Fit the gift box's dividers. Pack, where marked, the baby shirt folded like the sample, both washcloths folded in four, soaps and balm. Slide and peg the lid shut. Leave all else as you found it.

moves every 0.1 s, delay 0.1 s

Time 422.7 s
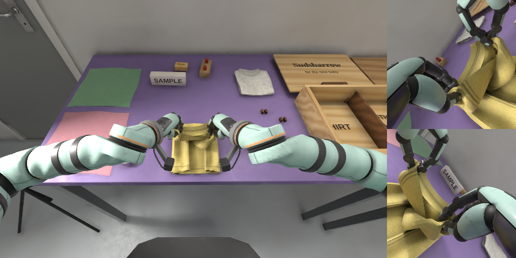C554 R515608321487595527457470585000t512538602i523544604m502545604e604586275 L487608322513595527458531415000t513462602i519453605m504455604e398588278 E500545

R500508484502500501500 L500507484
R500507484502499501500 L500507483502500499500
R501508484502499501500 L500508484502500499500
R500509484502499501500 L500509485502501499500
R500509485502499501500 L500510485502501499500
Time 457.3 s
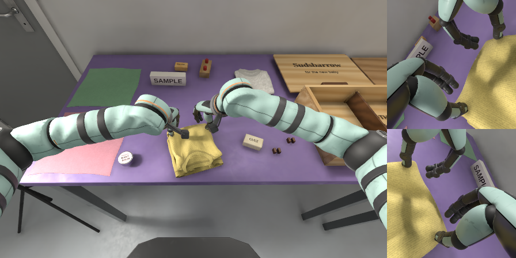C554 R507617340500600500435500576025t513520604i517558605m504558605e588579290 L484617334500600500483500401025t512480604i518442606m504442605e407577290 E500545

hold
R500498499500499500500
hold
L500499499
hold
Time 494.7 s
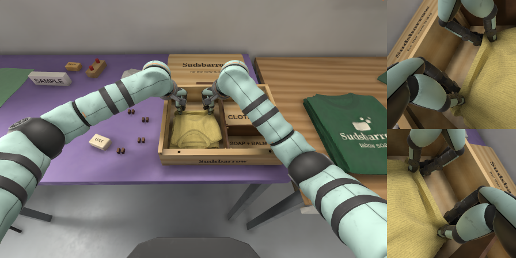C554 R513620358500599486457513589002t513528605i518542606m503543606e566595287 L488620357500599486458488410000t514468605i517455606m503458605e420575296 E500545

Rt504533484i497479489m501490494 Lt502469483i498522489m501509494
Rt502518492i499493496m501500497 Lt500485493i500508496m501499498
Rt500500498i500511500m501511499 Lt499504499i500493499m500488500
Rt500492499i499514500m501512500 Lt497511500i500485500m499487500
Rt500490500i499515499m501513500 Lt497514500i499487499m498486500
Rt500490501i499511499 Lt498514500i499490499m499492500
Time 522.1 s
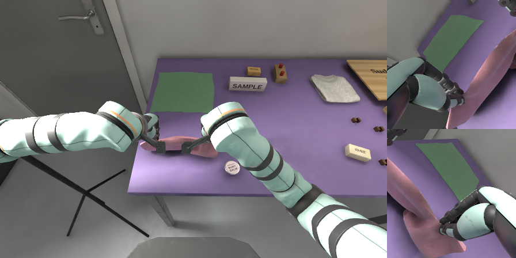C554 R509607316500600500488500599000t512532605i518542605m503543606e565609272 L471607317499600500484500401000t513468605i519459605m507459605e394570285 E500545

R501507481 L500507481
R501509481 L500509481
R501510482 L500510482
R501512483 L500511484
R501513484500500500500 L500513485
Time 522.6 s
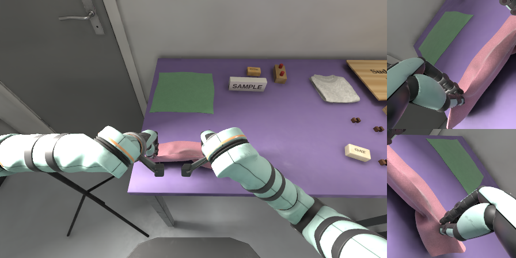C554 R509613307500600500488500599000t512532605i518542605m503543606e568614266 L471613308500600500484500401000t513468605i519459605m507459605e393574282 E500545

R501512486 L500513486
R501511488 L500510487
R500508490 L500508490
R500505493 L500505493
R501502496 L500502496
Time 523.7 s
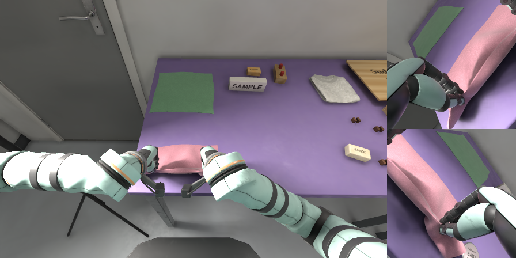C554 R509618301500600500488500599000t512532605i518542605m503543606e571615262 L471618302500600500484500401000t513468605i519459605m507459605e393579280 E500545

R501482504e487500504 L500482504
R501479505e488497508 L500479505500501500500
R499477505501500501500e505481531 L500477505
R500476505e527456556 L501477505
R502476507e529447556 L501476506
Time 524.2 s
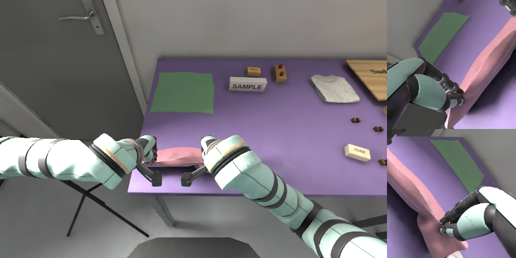C554 R509609304499600500488500599000t512532605i518542605m503543606e568612268 L471609305500600500484500401000t513468605i519459605m507459605e393572283 E500545

R503476507499501500500e520450543 L501476507
R502476505e513456532 L501477506
R501477504e509462524 L500478505
R500480504e507468518 L500480504
R501485504e505476512 L500485504
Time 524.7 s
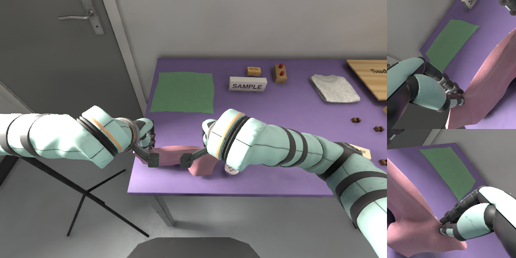C554 R509596308500600500488500599000t512532605i518542605m503543606e579583292 L471596308500600500483500401000t513468605i519459605m507459605e393561287 E500545

R501488503e504483507 L500489503
Re502492503
L501497499
hold
L500498499
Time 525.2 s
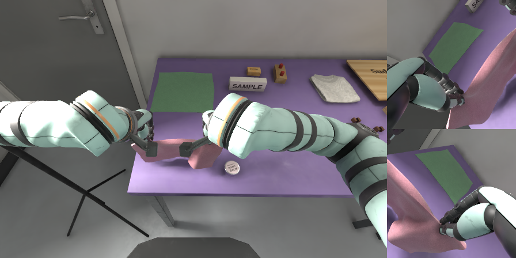C554 R509593309499600500488500599000t512532605i518542605m503543606e580578294 L471592310500600500483500401000t513468605i519459605m507459605e393559288 E500545

hold
hold
hold
hold
hold
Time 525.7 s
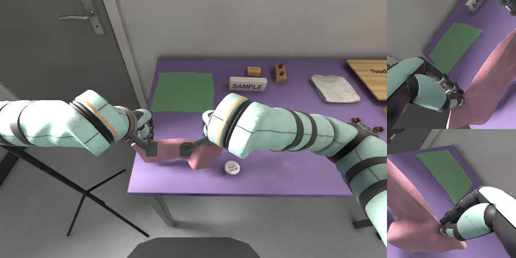C554 R509593309499600500488500599000t512532605i518542605m503543606e580578294 L471592310500600500483500401000t513468605i519459605m507459605e393559288 E500545

hold
hold
hold
hold
hold
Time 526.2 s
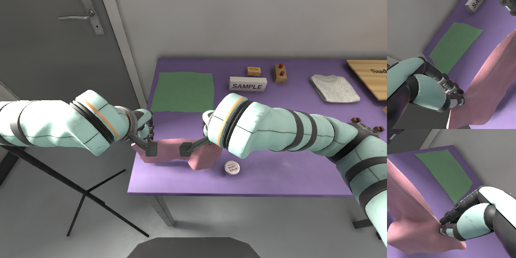C554 R509593309499600500488500599000t512532605i518542605m503543606e580578294 L471592310500600500483500401000t513468605i519459605m507459605e393559288 E500545

hold
hold
hold
hold
hold
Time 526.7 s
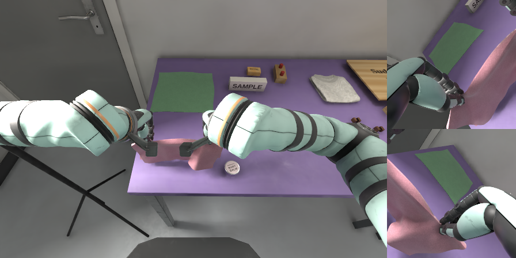C554 R509593309499600500488500599000t512532605i518542605m503543606e580578294 L471592310500600500483500401000t513468605i519459605m507459605e393559288 E500545

hold
hold
hold
R501500502 L500501502
R501503505e500508496 L500504505
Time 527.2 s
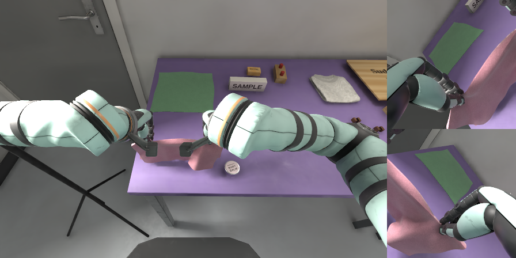C554 R509593309499600500488500599000t512532605i518542605m503543606e580579294 L471593310500600500483500401000t513468605i519459605m507459605e393559287 E500545

R501506509e502508496 L500507509
R501509512500500499500e502508495 L500508513500499500500
R501509516e502508495 L500509516
R501507518e501511494 L500508518
R501507519e499513493 L500507520501500499500
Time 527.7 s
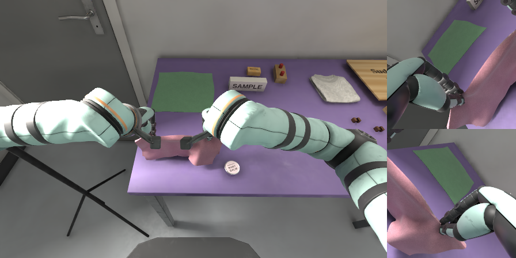C554 R509597317501600499488501599000t512532605i518542605m503543606e581582292 L471597317500600499484499401000t513468605i519459605m507459605e394565287 E500545

R501506521 L500506521
R501505521 L500506520
R501506520 L500505520
R501505521 L500505521
R501505521 L500506522
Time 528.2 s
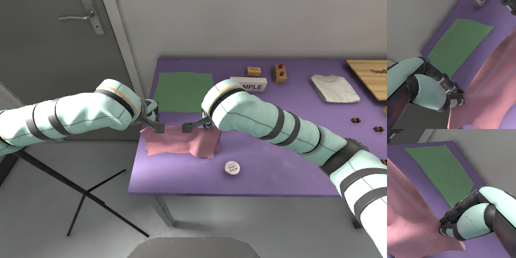C554 R509601327501600499488501599000t512532605i518542605m503543606e580586290 L471601328501600500484500401000t513468605i519459605m507459605e395568287 E500545

R501507520 L501507521500500500500
R501508519500500500500 L500508520499500500500
R501509519498500501500 L500509519498500500500
R501510519498500501500 L500510518498500500500
R501511518498499500500 L500511518498500500500
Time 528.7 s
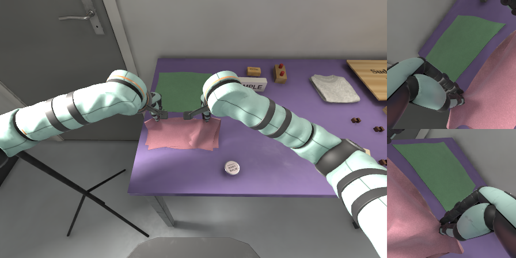C554 R509607340500600497488503599000t512532605i518542605m503543606e578586290 L471607340500600497484497401000t513468605i519459605m507459605e400572288 E500545

R501512517497500500500 L500512518497500500500
R502514516496500500500 L500514516496500500500
R502515515496500500500 L501516514496500500500
R501514513497500501500 L500515512497500500500
R501513510497500501500 L500513511497500500500
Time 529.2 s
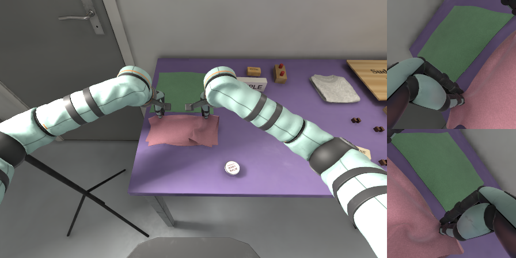C554 R510615348500599490488510599000t512532605i518542605m503543606e574586291 L472615349500599490484490402000t513468605i519459605m507459605e405575290 E500545

R501510507498500500500 L500509508498500500500
R501506505499500500500 L500506505499500500500
R501503503 L500503502
L500500500
hold
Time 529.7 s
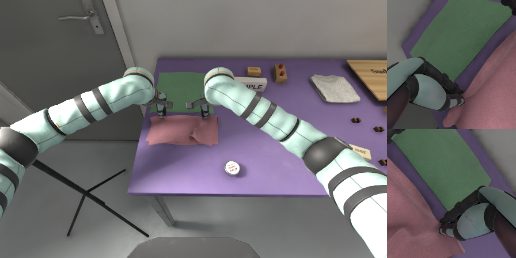C554 R510620352500599486488513598000t512532605i518542605m503543606e573586291 L472620353501599486484487402000t513468605i519459605m507459605e407576291 E500545

hold
Rt504526488i498484492m501492495 Lt502474488i497517491m497508495
Rt502512495i499497498m501501498 Lt501488495i499504498m497499498
Rt501495499i500511500m501512500 Lt500505499i500488501m498487500
Rt501488500i500512500m501515500 Lt500512500i500484501m500486501
Rt501485500i500516499m500514500 Lt500514500i499481500m501484500
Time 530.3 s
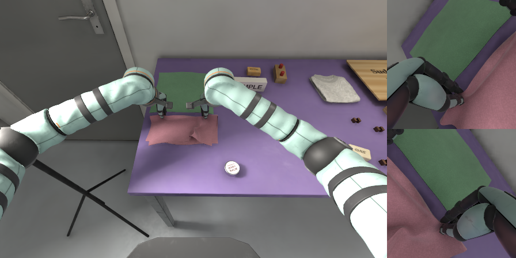C554 R510620352500599487488513598003t512532604i518547605m504549605e573586291 L472620353500599487485487402002t513468604i519454606m503453605e407576291 E500545

Rt500489501i500510500m500507500 Li499490499m500491500
Rt500496500i500505500 Lt500504500i499497499m501496500
hold
Rt500501500m500499500 Li500501500
hold
hold
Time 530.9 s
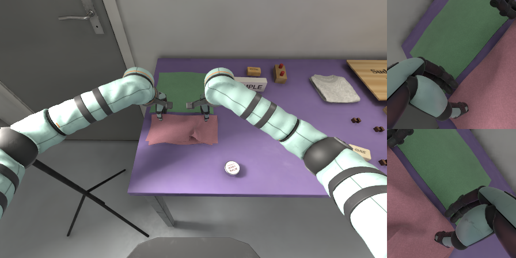C554 R510620352500599487488513598025t513521605i518558605m504558605e573586291 L472620353500599487484487402025t513480605i518442605m504442605e407576291 E500545

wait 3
R500498499
hold
hold
R500493498 L500494499501500501500
R500488498502500500500 L500488498502500501500
R501483496504500499500 L500483495503500501500
R501481491504500499500 L500481492504500501500
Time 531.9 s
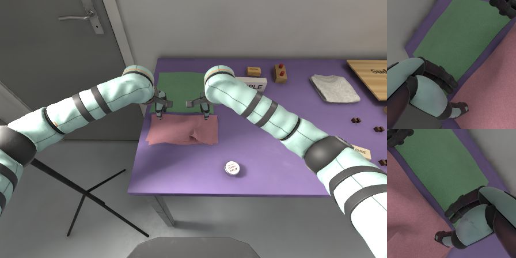C554 R510617352500599489488511599025t513521605i518558605m504558605e573586292 L472617352500599489485489402025t513480605i518442605m504442605e407575291 E500545

R502486482504500500500 L499486484504501501500
R503493475504500500500 L498493475504501500500
R504498472504500500500 L496497471504500500500
R504500472504500501500 L496500472504500500500
R503505474503500501500 L497505474503500499500
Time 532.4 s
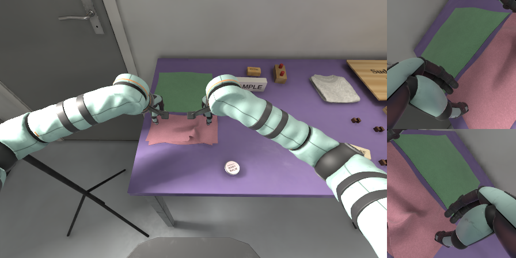C554 R511613339500600498488502599025t513521605i518558605m504558605e580590288 L470613340499600498484498401025t513480605i518442605m504442605e399575287 E500545

R503511478502500500500 L497511477502500499500
R502516484 L498516484
R500518491 L500518491
R500515495 L501515495
R500510496 L500510497
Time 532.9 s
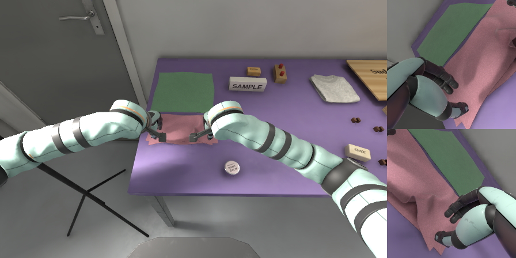C554 R512621332500600500488500599025t513521605i518558605m504558605e583595282 L469621333500600500484500401025t513480605i518442605m504442605e396580281 E500545

R500505497 L500504497
hold
L501499499
hold
R501499499 L500499499
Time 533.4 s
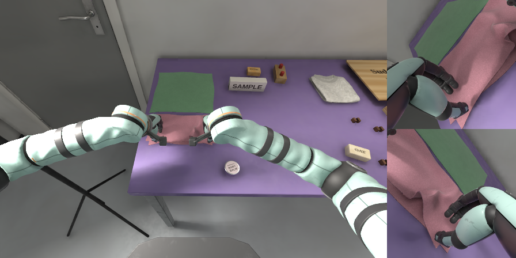C554 R512623332500600500488500599025t513521605i518558605m504558605e583596282 L469623333500600500484500401025t513480605i518442605m504442605e396581281 E500545

R501504499 L500503499
R500508499 L500505499
R500506499 L500501499
R500502499
hold
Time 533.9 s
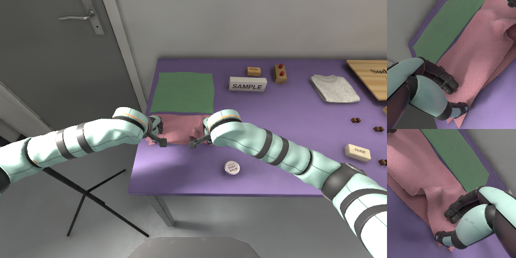C554 R512625332500600500488500599024t513521605i518558605m504557605e583597281 L469624333500600500484500401025t513480605i518442605m504442605e396582281 E500545

hold
Rm500501501 L501499500
hold
L500499499
L500499499
Ri500500501
Rm499502501
hold
R501501499
R501500499 L500500499
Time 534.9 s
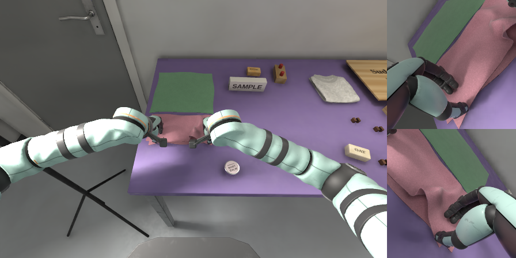C554 R512625332500600500488500599024t512521605i517558606m503558605e583597281 L469625333500600500484500401025t513480605i518442605m504442605e396582281 E500545

Ri500500499m500502501
L501500499
L501500499
hold
Lm499500500
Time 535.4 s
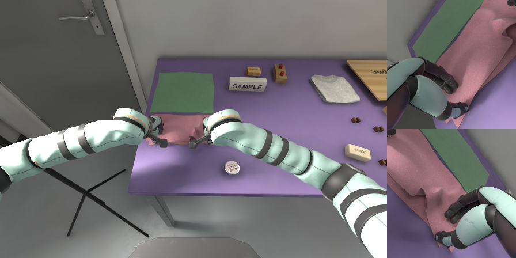C554 R512625332500600500488500599024t513521605i518558605m503558605e583597281 L469625333500600500484500401025t513480605i518442605m504442605e396582280 E500545

hold
Li500501500
hold
R501501499
R503501500m501502500 L499500500
R506500500 L497500500m500499500
R507500499m500503501 L496499500
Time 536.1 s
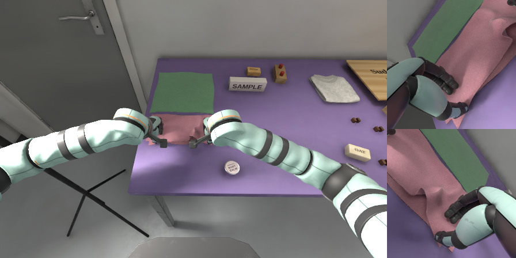C554 R512625332500600500488500599024t513521605i518558605m503557605e583597281 L469625333500600500484500401025t513480605i518442605m503443605e396582280 E500545

R507500499 L496499501
R507501500 L496500501
R508501500 L496500500
R508500500 L496500500m501499501
R507500500 L497499500i500499500
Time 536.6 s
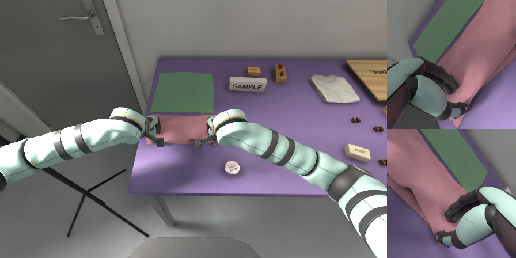C554 R516625332500600500488500599024t513521605i518558605m504558605e587596280 L467625334500600500484500401025t513480605i518443605m503442605e394582280 E500545

R505501500 L498499500
Rm499501501 L499500500
Lm499499501
R502501499
R502500499t500496500i500503500m499504501
R502494499500499499500t500492500i500506501m499509501 L500497500
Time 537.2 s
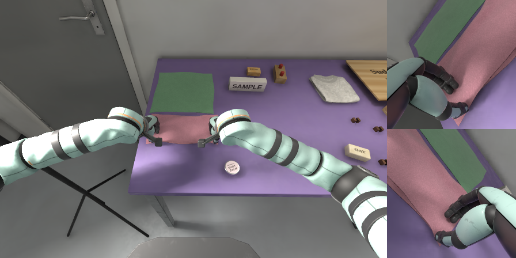C554 R517625332500600500488500599025t513521605i518558605m504559605e587596279 L466625334500600500484500401025t513480605i518442605m504442605e394581279 E500545

R501487500500498500500t500493500m499509501 L500493499
R499478500500496500500t500496500i500504500m500505500 L500489499
R497473500500493500500t500499500m501500500 L500485499m500500499
R494478501500488500500m501498499 L500482498
R491487503500485500500 L499481499m500501499
